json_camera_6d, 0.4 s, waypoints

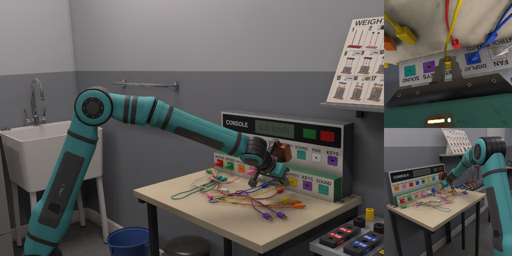R 345 202 1515, 60 55 58, -63 -11 77, 15. Camera 531, -4 -98 -18
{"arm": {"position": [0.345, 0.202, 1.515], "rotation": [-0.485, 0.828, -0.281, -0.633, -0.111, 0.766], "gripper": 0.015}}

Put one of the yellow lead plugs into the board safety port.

{"arm": {"position": [0.360, 0.200, 1.527], "rotation": [-0.484, 0.828, -0.283, -0.637, -0.111, 0.763], "gripper": 0.000}}
